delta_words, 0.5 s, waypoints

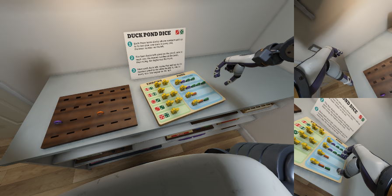R 350 298 356, -1 100 2, -33 -2 94, 40, tips 15 19 124, 24 74 125, 7 75 125, -10 40 66, -21 40 59. L -509 68 367, 0 100 0, 25 0 -97, 96, tips 15 12 123, 21 -106 124, 4 -106 125, -13 -107 122, -28 -104 102. Base. Head -15 51. Camera 1285, 0 78 63, 100 0 0

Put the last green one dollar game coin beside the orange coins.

R up 3 away 1 tipaway 0 open 1t500500500i500500500r500500500l500499501 L right 0 B500500500
